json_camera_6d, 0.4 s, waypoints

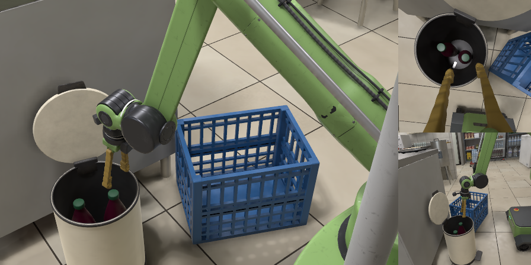R -225 114 1465, -13 66 74, 56 -57 61, 58. Camera 1457, 1 -76 -65
{"arm": {"position": [-0.225, 0.114, 1.465], "rotation": [-0.820, -0.489, 0.298, 0.558, -0.568, 0.605], "gripper": 0.058}}

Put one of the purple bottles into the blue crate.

{"arm": {"position": [-0.244, 0.169, 1.544], "rotation": [-0.782, -0.537, 0.317, 0.601, -0.513, 0.613], "gripper": 0.058}}
